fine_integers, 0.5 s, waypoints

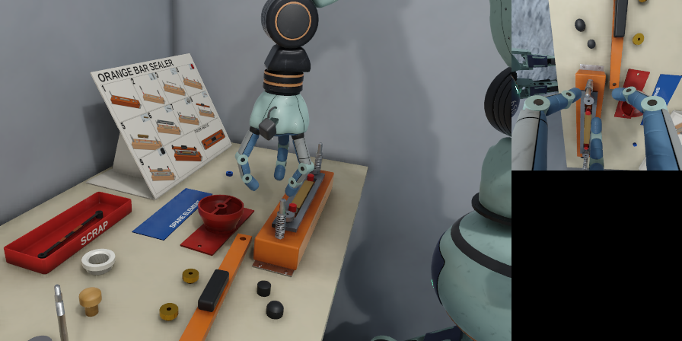R 310 167 157, 0 -1 -100, 96 -27 0, 54, tips 0 -34 146, 29 17 147, -32 18 147. Base. Camera 51 748 437, 42 -82 -38, -88 -48 7
30993,16696,15717,24997,18885,-86,5420,0,-3407,14646,2942,1735,14660,-3235,1813,14721,0,0,0

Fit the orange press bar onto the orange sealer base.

33273,31627,6519,19202,24899,-5,5254,0,-3412,14644,2916,1727,14655,-3020,1719,14688,4,7,3
